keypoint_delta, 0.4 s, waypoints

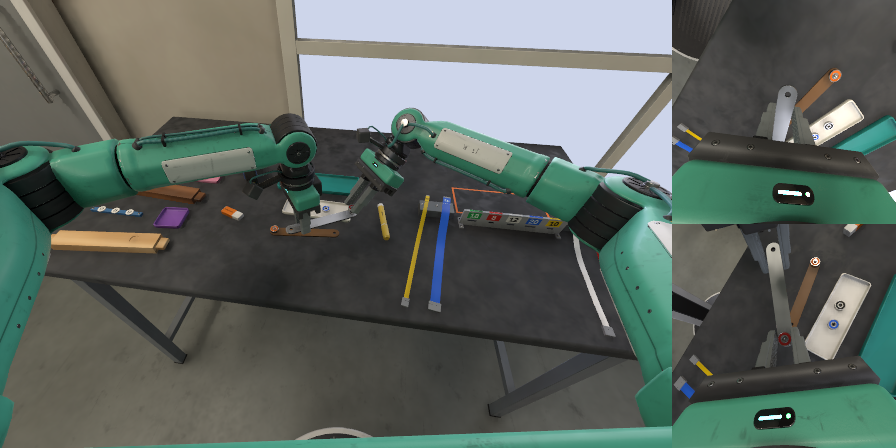R 41 468 497, -57 77 -30, -45 1 89, 21. L -75 472 439, 0 100 0, -44 0 90, 24. Camera 564, 0 73 68, 100 0 0

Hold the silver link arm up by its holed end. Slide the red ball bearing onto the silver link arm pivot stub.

R500501499491499519509499482 L500500499511499480490499523
